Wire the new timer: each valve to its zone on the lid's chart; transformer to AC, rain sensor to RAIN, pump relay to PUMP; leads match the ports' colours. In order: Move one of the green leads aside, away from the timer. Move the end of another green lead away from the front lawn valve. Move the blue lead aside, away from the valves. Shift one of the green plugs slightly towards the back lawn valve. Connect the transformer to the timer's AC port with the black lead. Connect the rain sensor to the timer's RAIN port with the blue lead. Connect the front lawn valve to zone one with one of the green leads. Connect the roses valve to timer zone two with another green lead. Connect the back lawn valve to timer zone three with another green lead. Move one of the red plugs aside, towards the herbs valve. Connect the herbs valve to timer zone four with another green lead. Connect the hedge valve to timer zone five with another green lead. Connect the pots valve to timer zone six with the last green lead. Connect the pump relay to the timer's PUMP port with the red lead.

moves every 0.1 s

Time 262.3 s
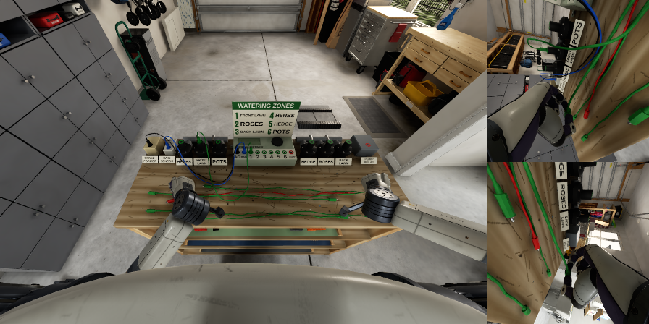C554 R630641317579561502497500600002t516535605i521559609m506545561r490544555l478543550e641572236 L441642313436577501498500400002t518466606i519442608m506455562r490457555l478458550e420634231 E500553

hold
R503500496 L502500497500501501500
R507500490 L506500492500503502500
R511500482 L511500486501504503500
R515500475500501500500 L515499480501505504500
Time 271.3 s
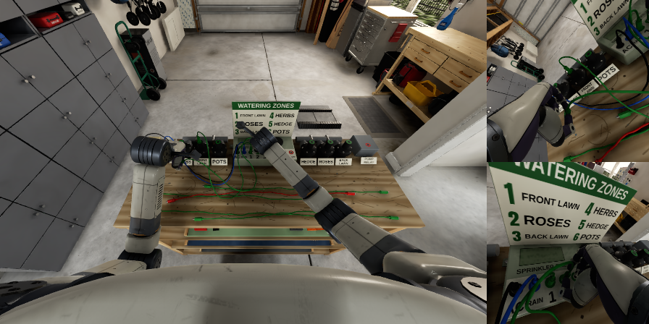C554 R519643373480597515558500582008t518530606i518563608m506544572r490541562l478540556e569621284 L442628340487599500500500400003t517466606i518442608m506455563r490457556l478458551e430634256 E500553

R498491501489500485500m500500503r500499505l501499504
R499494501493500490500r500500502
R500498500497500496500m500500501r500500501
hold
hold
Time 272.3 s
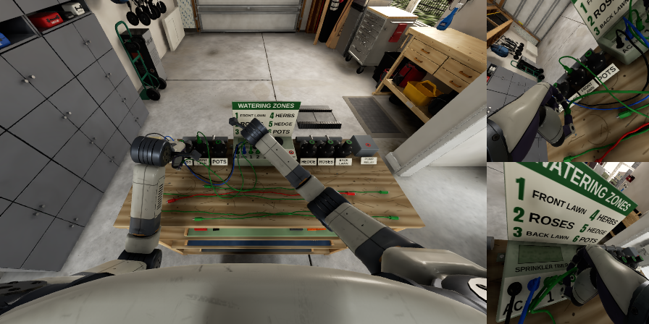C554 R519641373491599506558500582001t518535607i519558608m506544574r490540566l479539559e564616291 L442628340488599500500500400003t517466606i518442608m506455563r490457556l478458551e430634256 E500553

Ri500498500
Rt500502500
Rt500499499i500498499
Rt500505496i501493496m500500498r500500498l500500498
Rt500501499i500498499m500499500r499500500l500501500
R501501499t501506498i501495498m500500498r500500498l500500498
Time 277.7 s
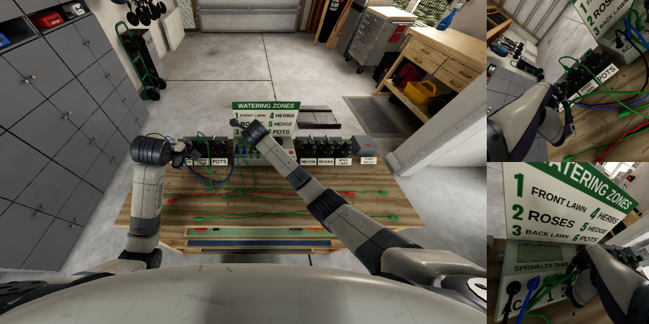C553 R519643373491599506558500582000t517536606i519554607m506543568r490540560l479540555e564617290 L442628340488599500500500400002t518466606i520442608m506455563r490457556l478458551e430634257 E500553

R501515499r500501498
R501516499t500503500i500497500m500501499
R501517499499500499500t500504500i500496499m500501501r500501500
R501517499t500506499i500494498m500501500l500501500 L500501502
Rt501508498i501492497m500500498r499501499l500501499
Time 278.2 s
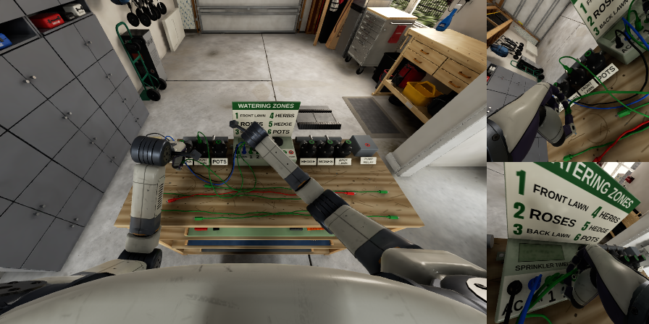C553 R519644374491599508557499582000t517536604i519555607m506544566r490541559l479540553e564617291 L442628340488599500500500400002t518466606i520442608m506455563r490457556l478458551e430634258 E500553

Rt501510497i502490496
Rt501512496i502488495m500500498r500501498l500501498
R502514499m500501498r500501498e504502498
R502509499e504500499
R501504499
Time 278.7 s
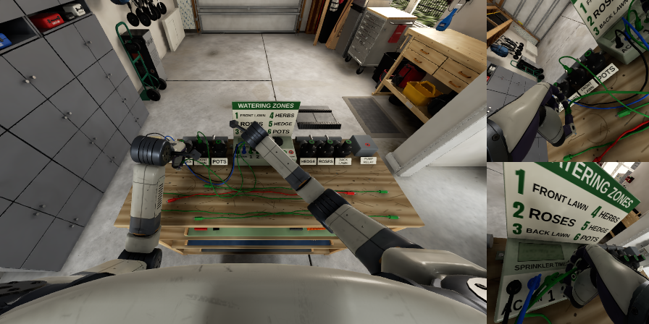C553 R519644374491599507557499582000t519536605i521555607m506545563r490543556l478542551e564617291 L442628340488599500500500400002t518466606i520442608m506455563r490457556l478458551e430634258 E500553

R501499499t500511496i500489495
R501496499t500509496i500491495
R501496500t500507497i500493496
Rt499505498i499494497
R500501500t500503499i499497499
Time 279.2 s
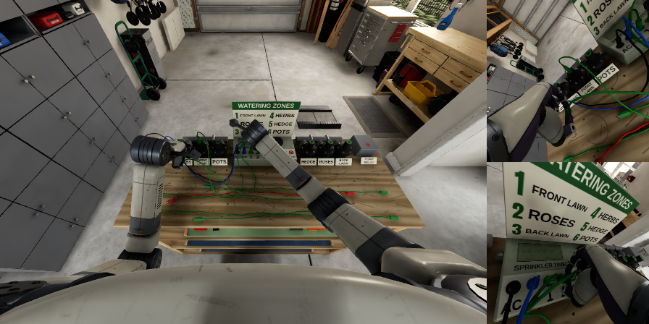C554 R519643373492599506557500582000t517537606i520554608m506545563r490543556l478542551e564616290 L442628340488599500500500400002t518466606i520442608m506455563r490457556l478458551e430633257 E500553

R500504499m500499502r500500502l501499501
R501507499i500497498m500499504r500499503l501499502
R501508499t501502499m500499504r500499503l501499503
Ri500497499m500500504r500499503l500499503
Rm500500503r500499503
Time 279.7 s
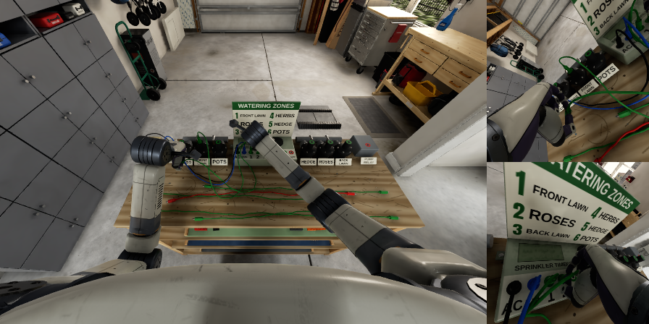C553 R519643373492599507557499582000t517536606i519554608m507544567r490541560l479540554e564617290 L442628340488599500500500400002t518466606i520442608m506455563r490457556l478458551e430634257 E500553

Ri500498500m500500503l500499502
Rt500502500r500500502l501500502 Lt503486493
R501505499m500500502l501500502
R501503499m500500502r500500502
R502501499
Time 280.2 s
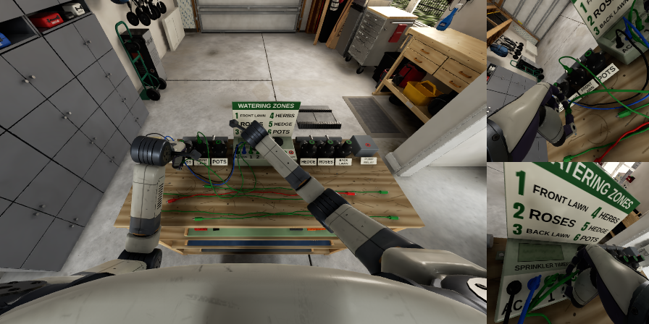C554 R519643373492599506557500582000t517536606i519554608m507544570r490541563l479540557e564616290 L442628340488599500500500400003t519466607i520442608m506455563r490457556l478458551e430634257 E500553

R502499499
R502498499t500501500i500499500m500500501l500500501
R501497499t500498500i500503500m500500502r500500501
R503496498t500494501i499508499r500500502l500500502
R507495495t500493500i499510499m500500502
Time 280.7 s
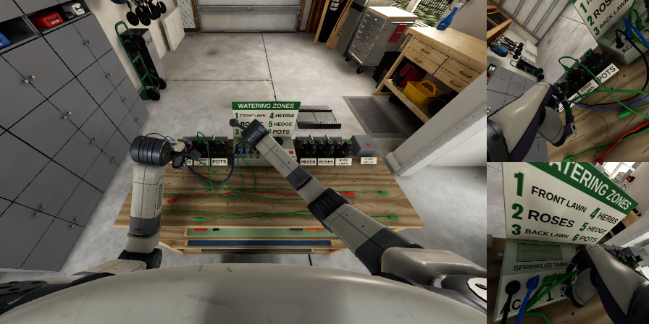C554 R519642372492599506557500582000t517535607i519556608m507544572r490541564l479540558e564616290 L442628340488599500500500400003t519466607i520442608m506455563r490457556l478458551e430633257 E500553

R511493492
R514488490t500498499r500499501l500499501
R514482490
R512477492
R511476489e512497502
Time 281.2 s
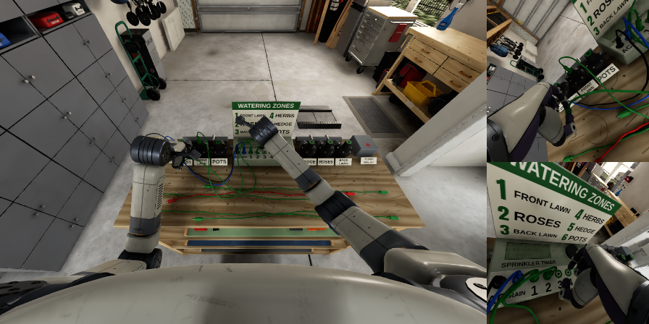C554 R526635368492599506557500582010t517529606i518565608m507544574r490540566l478539560e570617289 L442628340488599500500500400003t519466607i520442608m506455563r490457556l478458551e430633257 E500553

R514480480500499500500e518500496
R521484472500498500500
R529486467500497500500
R535487467500497500500
R539489469499496500500
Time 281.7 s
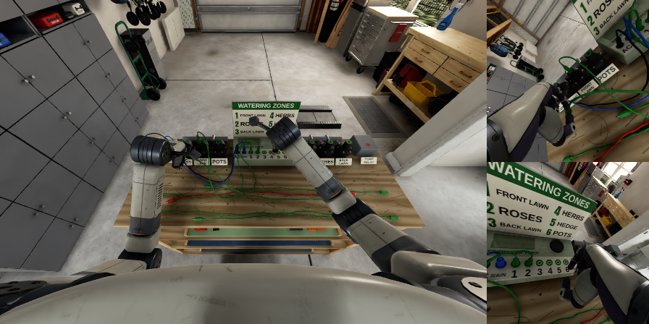C554 R537626354491599507554499584010t517529606i518565608m507544574r490540566l478539560e583618282 L442628340488599500500500400003t519466607i520442608m506455563r490457556l478458551e430633257 E500553

R541491473499495500500 L502498500500500497500e498499501
R543492475499495500500 L507492500500500490500e495498504
R545493476500496500500 L512486499500500485500e494497506
R546494477500496500500 L514485498500500482500e494497506
R546496479499496500500 L515486498500500481500e494498503
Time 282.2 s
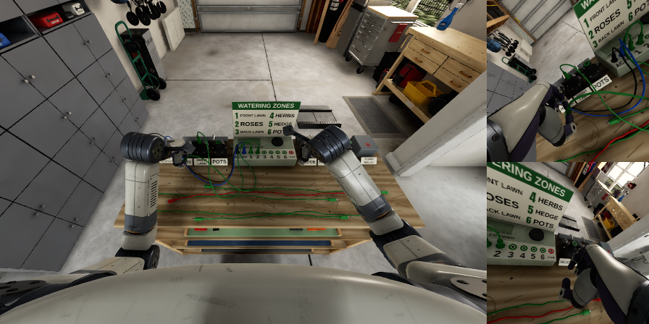C554 R560622341491599506548499588010t517529606i518565608m507544574r490540566l478539560e604617266 L447624340506600500500500400003t519466607i520442608m506455563r490457556l478458551e428632259 E500553

R547496481499496500500 L515487498500500480500e495499501
R547497482500496500500 L516489498500500480500e496500498
R547497482500495500500 L517491498500500481500e496501495
R546498483500495500500 L519493498500500481500e497501492
R542498485500496500500 L519496498500500481500e498502489
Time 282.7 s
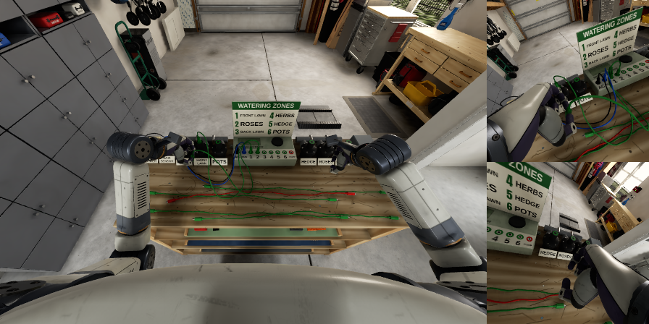C554 R584620332490599504540500592010t517529606i518565608m507544574r490540566l478539560e622607245 L457618339539592500500500400003t519466607i520442608m506455563r490457556l478458551e426632257 E500553

R536499488500497499500 L520500497500500481500e502505486
R529499491 L519503498500500482500e506506484
R521499494 L516503498500500486500e505505486
R511500497500500500500 Le501502492
L502501500500500498500
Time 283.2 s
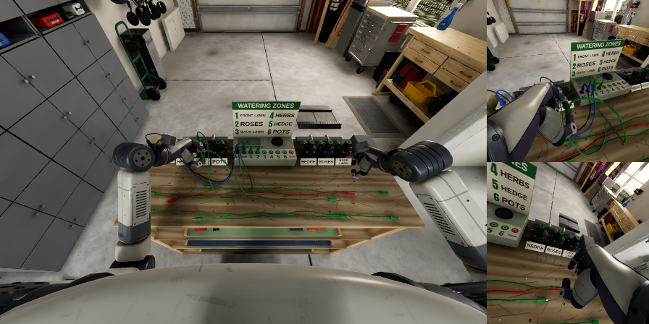C554 R597619327490599504537500593010t517529606i518565608m507544574r490540566l478539560e628601233 L466618338561579500500500400003t519466607i520442608m506455563r490457556l478458551e427634251 E500553

hold
hold
L500500500
hold
B500494500
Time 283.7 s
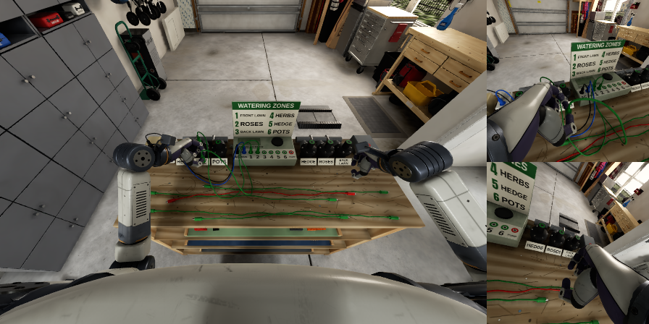C554 R597619327491599504538500593010t517529606i518565608m507544574r490540566l478539560e628601233 L466618338562579500500500400003t519466607i520442608m506455563r490457556l478458551e427634251 E500553

B500484500
B500470500
B500458500
B500447500
B500440499
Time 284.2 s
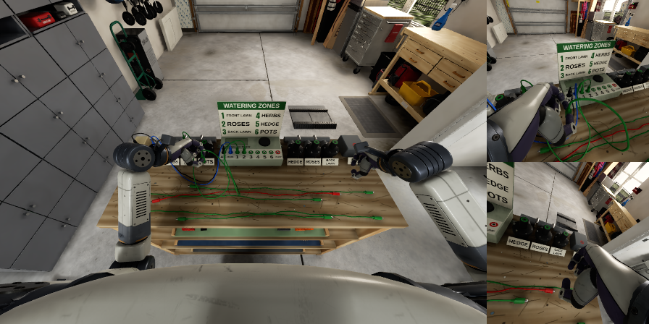C554 R597619327491599504538500593010t517529606i518565608m507544574r490540566l478539560e625601233 L466618338562579500500500400003t519466607i520442608m506455563r490457556l478458551e424634251 E500553

B500435499
B500433500
B500433500
B500437500
B500443499
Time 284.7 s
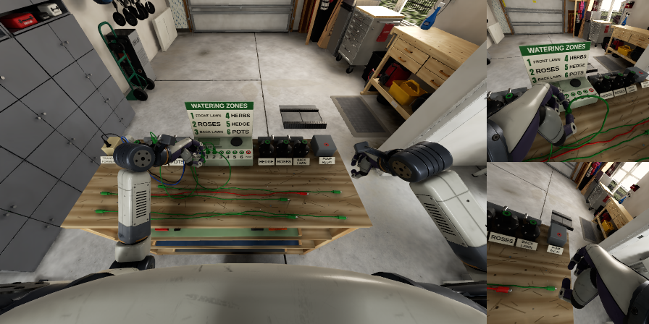C554 R597620327490599504538500593010t517529606i518565608m507544574r490540566l478539560e624601233 L466618338561579500500500400003t519466607i520442608m506455563r490457556l478458551e423634251 E500553

B500451500
B500462500
B500474500
B500487500
hold
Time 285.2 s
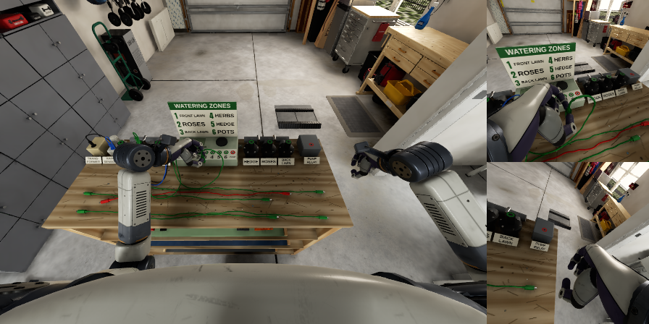C554 R596620327490599504537500593010t517529606i518565608m507544574r490540566l478539560e627601233 L466618338561579500500500400003t519466607i520442608m506455563r490457556l478458551e426634251 E500553

hold
hold
hold
hold
hold
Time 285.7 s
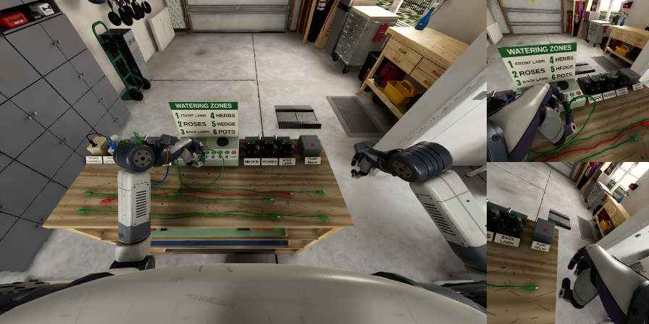C554 R597620327490599504538500593010t517529606i518565608m507544574r490540566l478539560e627601233 L466618338562579500500500400003t519466607i520442608m506455563r490457556l478458551e427634251 E500553

hold
hold
L512499500e493498502
L527498501e496498505
L540497502e500497510
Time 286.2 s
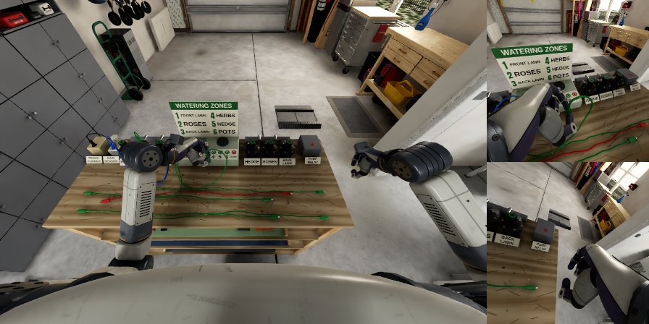C554 R597619327491599504538500593010t517529606i518565608m507544574r490540566l478539560e628601233 L471618338561579500500500400003t519466607i520442608m506455563r490457556l478458551e426634252 E500553

L548496504501500499500e504497515
L552497506e503495521
L554498509e505494526
L554500513t501483490i502516489e509492529
L553501516t502480487i503519486e509489533
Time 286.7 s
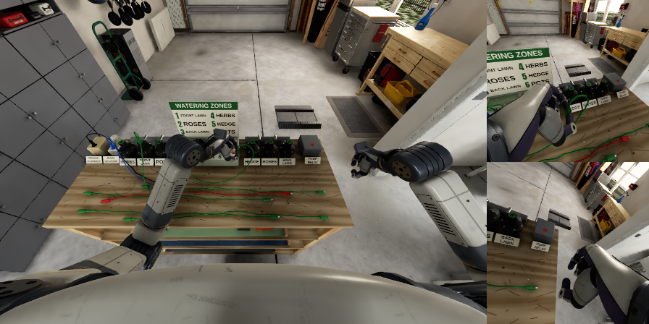C554 R597619327491599504538500593010t517529606i518565608m507544574r490540566l478539560e628601233 L497617342562579501500501400003t519466607i520442608m506455563r490457556l478458551e429631264 E500553

L551503520501500499500t502477485i504521484e505485537
L549504525t502474482i505523481e503480541
L545507531t503472479i507525479e504475543
L541508535t503471478i507526478e506471543
L536511539e508470540
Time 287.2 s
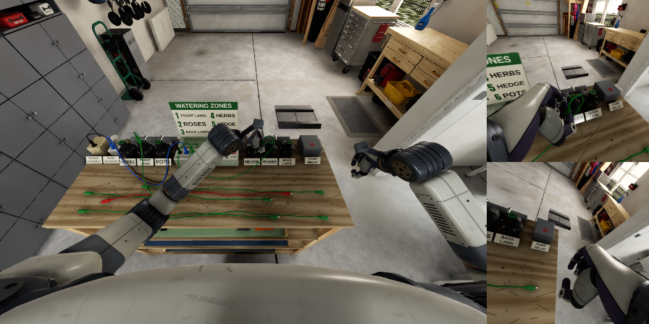C554 R597619327491599504538500593010t517529606i518565608m507544574r490540566l478539560e628601233 L523620357562578501500501400002t519466607i518442608m506455563r490457556l478458551e432620284 E500553

L531512542501500499500e516476532
L524512542e522483523
L518512538e523487516
L511509531
L507507524
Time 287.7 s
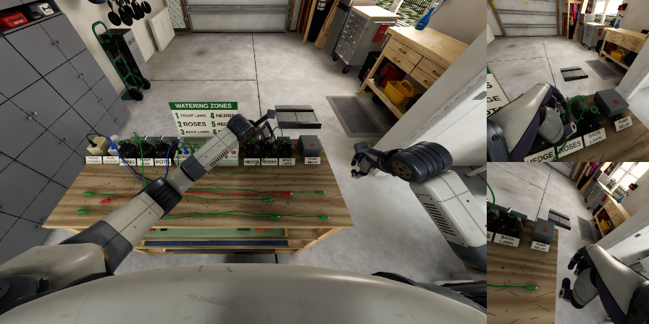C554 R597620327491599504538500593010t517529606i518565608m507544574r490540566l478539560e628601233 L533626376563578501499502400002t519466607i518442608m506455563r490457556l478458551e441610296 E500553

L503504514
Lt502473479i506525479
Lt501476483i505522483m500499499r500500499l501500499
Lt501480486i505519486m500499498r500499498l500499498
L500500500500499500500t500484490i503516490
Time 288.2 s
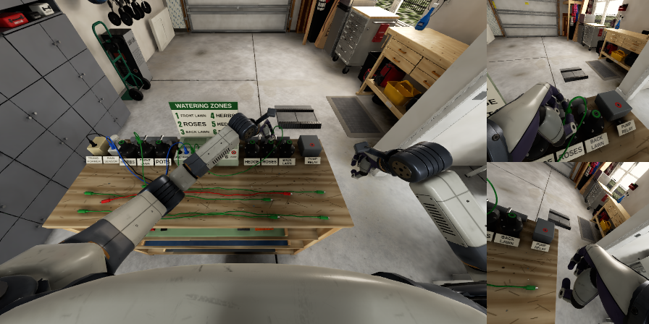C554 R597620327491599504538500593010t517529606i518565608m507544574r490540566l478539560e628601233 L534627378563578502500502400003t519466607i518442608m506454562r490456555l478458550e443609298 E500553

Lt500486491i503514491
Lm500500501l501501501
Lr500500501
L500504499
L499509499
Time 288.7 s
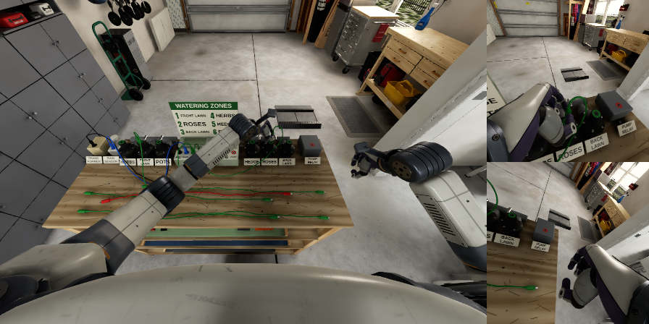C554 R597620327490599504538500593010t517529606i518565608m507544574r490540566l478539560e628601233 L534628378563578502500502400003t519466607i518442608m506454562r490456555l478458550e444610297 E500553

L499512499
L500510500
L501507501
L501504502
L500504502
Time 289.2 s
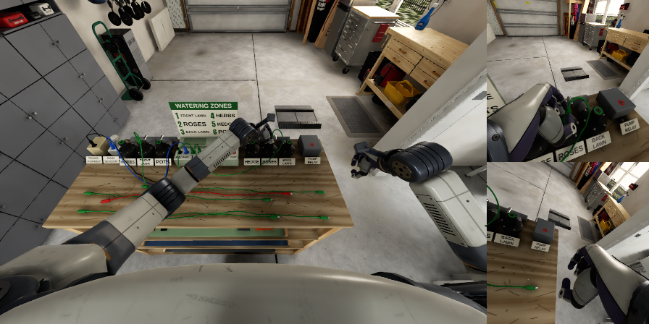C554 R597620327490599504538500593010t517529606i518565608m507544574r490540566l478539560e628601233 L534632378563578502500502400003t519466607i518442608m506454562r490456555l478458550e444611296 E500553

L500503502
L500503501
L499505500
Lt500483490i504516489m500501501r500501500l500500501
L500504500499500500500t500480487i504519486
